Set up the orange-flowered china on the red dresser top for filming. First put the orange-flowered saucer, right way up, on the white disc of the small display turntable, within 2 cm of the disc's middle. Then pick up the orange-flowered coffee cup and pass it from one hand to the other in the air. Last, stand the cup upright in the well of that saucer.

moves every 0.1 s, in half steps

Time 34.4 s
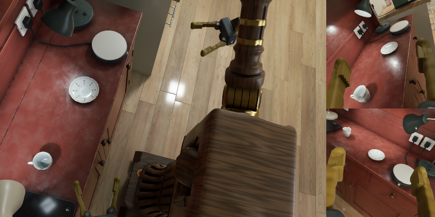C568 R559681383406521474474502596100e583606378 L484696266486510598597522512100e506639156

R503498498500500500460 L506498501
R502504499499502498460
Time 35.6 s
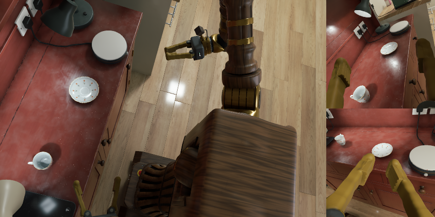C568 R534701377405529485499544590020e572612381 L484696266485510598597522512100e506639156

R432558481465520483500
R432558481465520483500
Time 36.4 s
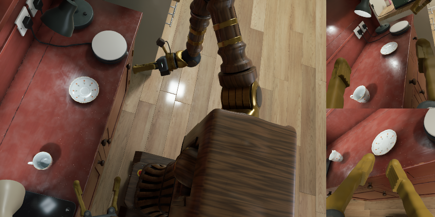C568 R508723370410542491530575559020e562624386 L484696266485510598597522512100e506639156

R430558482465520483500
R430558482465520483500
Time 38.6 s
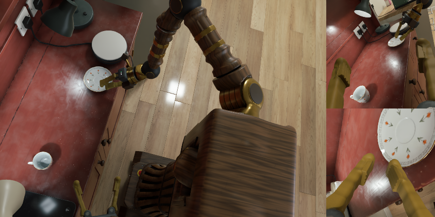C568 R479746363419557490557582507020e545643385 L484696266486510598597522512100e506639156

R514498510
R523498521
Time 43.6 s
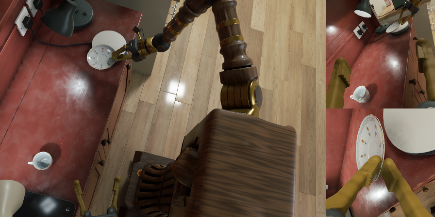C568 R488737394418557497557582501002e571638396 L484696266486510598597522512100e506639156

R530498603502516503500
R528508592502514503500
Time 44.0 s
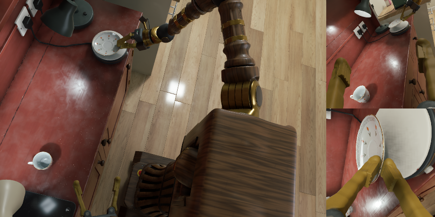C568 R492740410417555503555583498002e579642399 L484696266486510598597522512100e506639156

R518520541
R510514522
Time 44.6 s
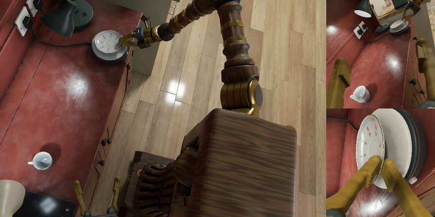C568 R493744414417555504555583497002e580648400 L484696266486510598597522512100e506639156

hold
hold
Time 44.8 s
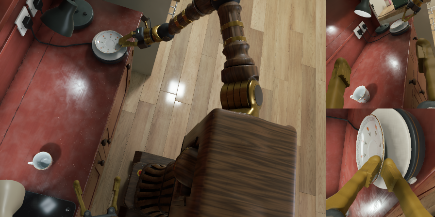C568 R493744414417555504555583497002e580648400 L484696266486510598597522512100e506639156

hold
hold
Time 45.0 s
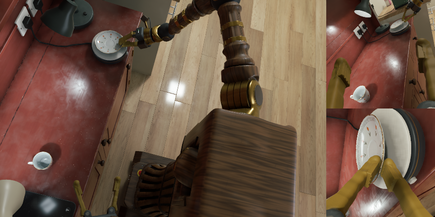C568 R493744414417555504555583497002e580648400 L484696266486510598597522512100e506639156

hold
R504492499
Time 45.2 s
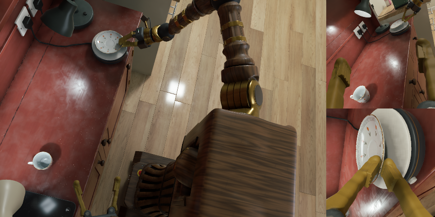C568 R493744414417555504555583497002e580648400 L484696266486510598597522512100e506639156

hold
hold
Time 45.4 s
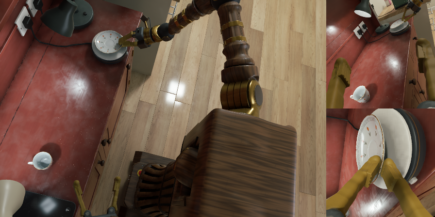C568 R493744414417555504555583497002e580648400 L484696266486510598597522512100e506639156

R506494498
hold
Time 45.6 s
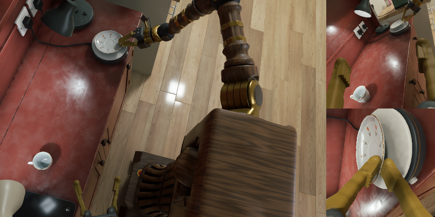C568 R493744414417555504555583497002e580648400 L484696266486510598597522512100e506639156

hold
Le486506514
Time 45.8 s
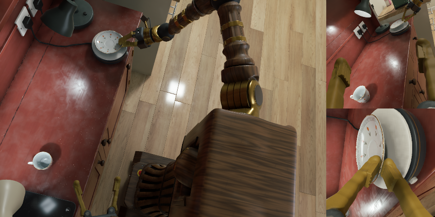C568 R493744414417555504555583497002e580648400 L484696266486510598597522512100e506639156

Le489520505
Le494530494
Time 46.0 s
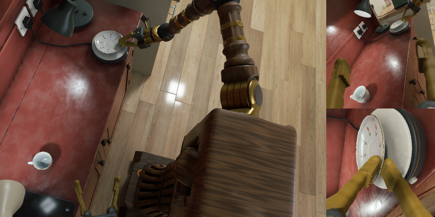C568 R493744414417555504555583497002e580648400 L484696266486510598597522512100e506640155

R506494498500500500514 L503502498499500498460e492528498
L500508500495498496460e487512509
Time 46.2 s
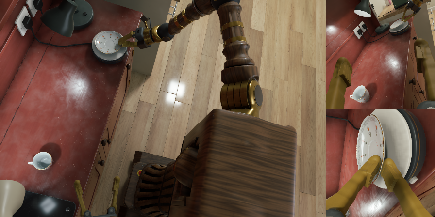C568 R493744414417555504555583497009e580648400 L484696265486510598597521512088e507643152

R509492499 L492516503488498493460
R516494502 L486528507482496491461
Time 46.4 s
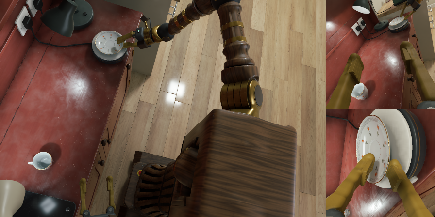C568 R493744414417555504555583497020e580648400 L483698266485514598597520512048e507644152

R526490499e481496496 L478538510474494486500
R535484498 L474550512468492481500
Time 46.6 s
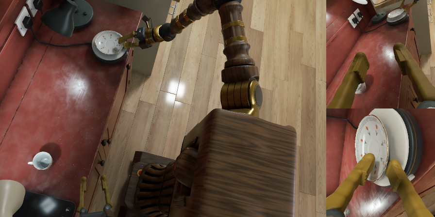C568 R495744414417555504555583497020e581647400 L480702267484523596598516512040e506642154

R541472497 L471554514464492478500e454454586
R541460497 L469558516463492477500e453452599
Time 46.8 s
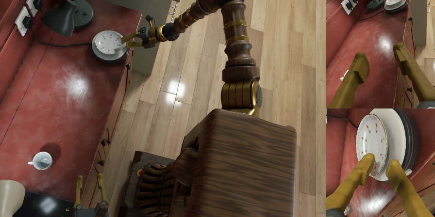C568 R499742414417555504555583497020e583645400 L477707268485535593599510513040e503638159

R539454498 L471558517461492478500e456456599
R531456496 L472560516461492478500e458474595
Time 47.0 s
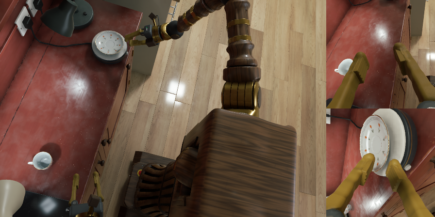C568 R502738414417555504555583497020e584640399 L474713269486547587599505514040e500633167

R524468496 L471560514461492478500e460482599
R514482496e496500501 L470562513460492476500e462480616
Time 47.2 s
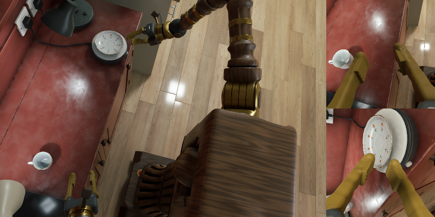C568 R504735413417555504555583497020e584637398 L470718271488558581599499515040e498630175

L467560512461490478500e469468645
L469554508462486479500
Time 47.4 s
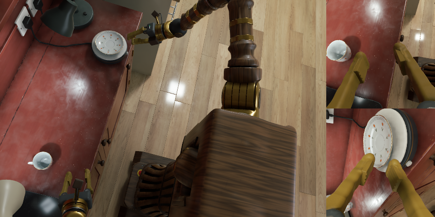C568 R504735413417555504555583497020e585636398 L466723272491568573598494518040e495628183

L472546504466482482500
R504496499 L474536501470476484500
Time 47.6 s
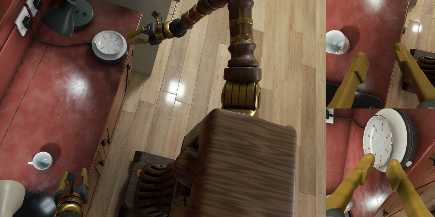C568 R504735414417555504555583497020e585636398 L463727272491576565597491524040e495623196

L475528495477468487500
L477520491482462491500
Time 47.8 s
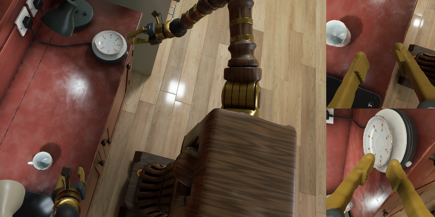C568 R504735414417555504555583497020e585636398 L461730272489580558593489534040e496620206

L478516488486458493500
L482514491488458493500
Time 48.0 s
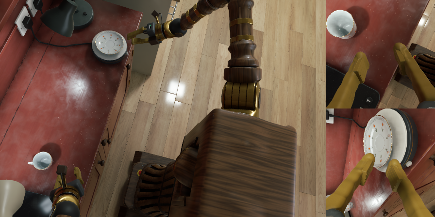C568 R504735414417555504555583497020e585636398 L458730271484583553588488546040e497619209

L492520496490458492500e479534509
L490518499493456497500e463562462
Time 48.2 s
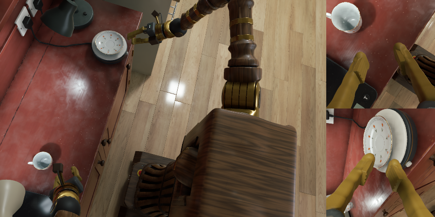C568 R504735414417555504555583497020e585636398 L456732272479586548581488557040e496621208

L478512500499452503500e459578446
L471508500501452504500e468568478
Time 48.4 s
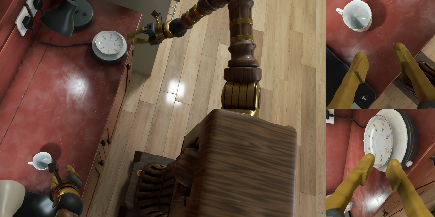C568 R504734413417555504555583497020e585636398 L453732272471585544572489569040e492628199

L474508505499454503500e475554509
L472506509499454503500e479544526
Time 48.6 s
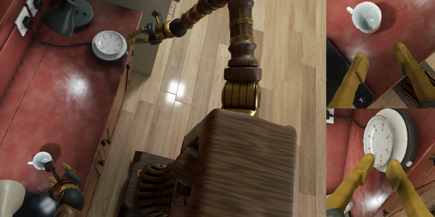C568 R504735414417555504555583497020e585636398 L450732273465585539562489578040e490632197

L471506507501454504500e482538538
L473506506502454503500e484536544
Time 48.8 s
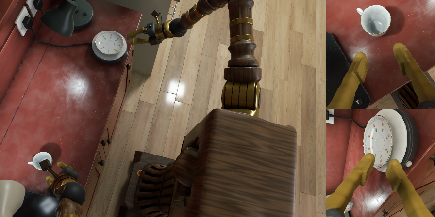C568 R504735414417555504555583497020e585636398 L447733273460584536553490584040e489635198

L472506509502454503500
L475506509501454502500
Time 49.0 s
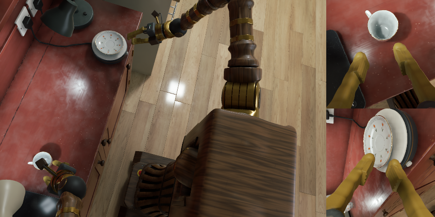C568 R504735414417555504555583497020e585636398 L444734275453584529537489592040e488637201

L474506508499454503500
L474504508499456503500
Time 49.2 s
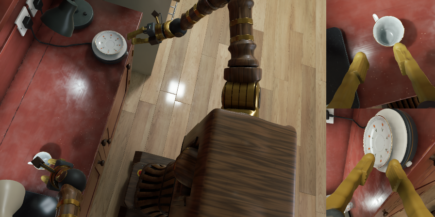C568 R504735414417555504555583497020e585636398 L441734276449584521524490597040e487638205

L476504507501458504500
L478504507501462504500
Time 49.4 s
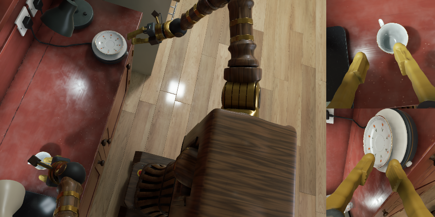C568 R504735414417555504555583497020e585636398 L438735277446583515511489599040e487640210

L483504504501468502500
L489502502501476502500
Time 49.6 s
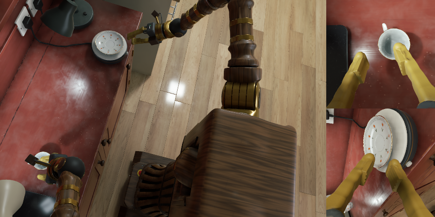C568 R504735414417555504555583497020e585636398 L436735277445583510501489599040e487641213

L496502501500484500500
hold
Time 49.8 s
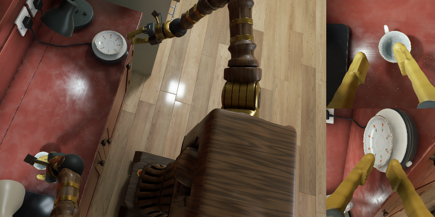C568 R504735414417555504555583497020e585636398 L435735277444583507497489599040e487642215

hold
hold
hold
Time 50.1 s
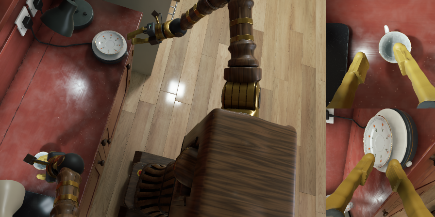C568 R504735414417555504555583497020e585636398 L435735277444583507496489599040e487642215

hold
L506498498
L508496497
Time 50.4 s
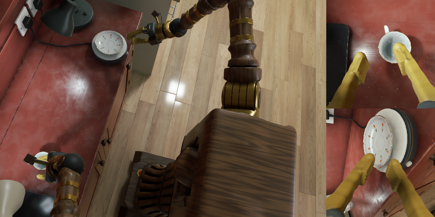C568 R504735414417555504555583497020e585636398 L435735277444583507497489599040e487642215

hold
hold
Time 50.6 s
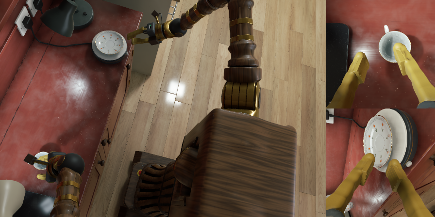C568 R504735414417555504555583497020e585636398 L436735277444583507497489599040e487642215

hold
L501510497
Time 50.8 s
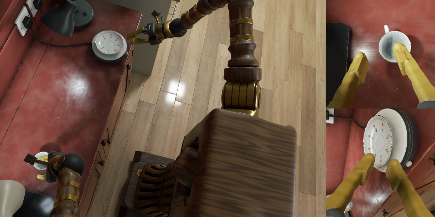C568 R504735414417555504555583497020e585636398 L436735277444583507497489599040e487642215

L496522498
L489538498499500503500
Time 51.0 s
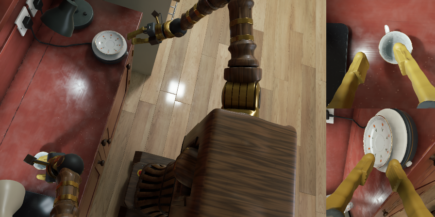C568 R504735414417555504555583497020e585636398 L435737277444583507497489599040e487643216

L486546497
L489550498
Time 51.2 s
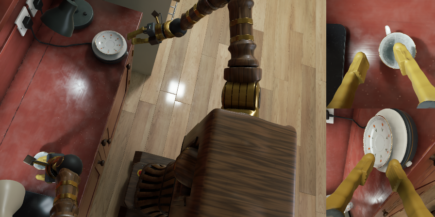C568 R504735414417555504555583497020e585636398 L433742277443582507497489599040e486646217

L492546498
L496534498
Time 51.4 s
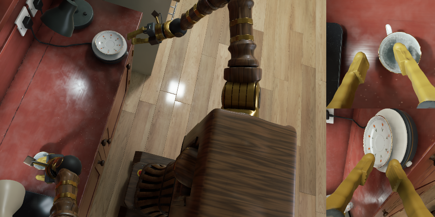C568 R504735414417555504555583497020e585636398 L432746277443582507497489599040e486650218

L499524498
hold
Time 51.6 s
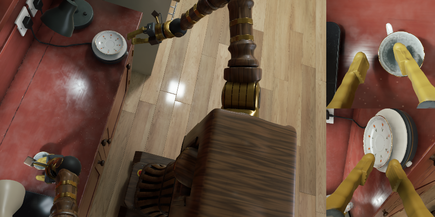C568 R504735414417555504555583497020e585636398 L431748278443582507497489599040e485652219

hold
hold
L505500497500500500460
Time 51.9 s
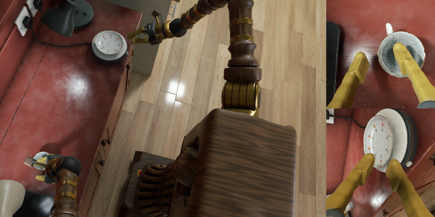C568 R504735414417555504555583497020e585636398 L431749278443582507497489599040e485653219

hold
hold
